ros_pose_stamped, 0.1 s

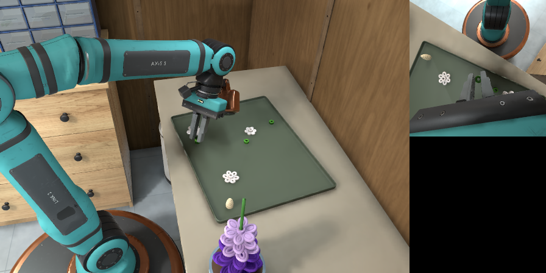R 394 53 92, -34 -24 -91, -56 83 -1, 15. Camera 129 -660 785, 28 68 -67, 93 -38 -1
pose: {position: {x: 0.3937, y: 0.0533, z: 0.0919}, orientation: {x: 0.287, y: -0.934, z: 0.066, w: 0.202}}
gripper: {position: 0.0146}

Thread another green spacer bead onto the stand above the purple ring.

pose: {position: {x: 0.3851, y: -0.0032, z: 0.1310}, orientation: {x: 0.303, y: -0.928, z: 0.073, w: 0.203}}
gripper: {position: 0.0135}
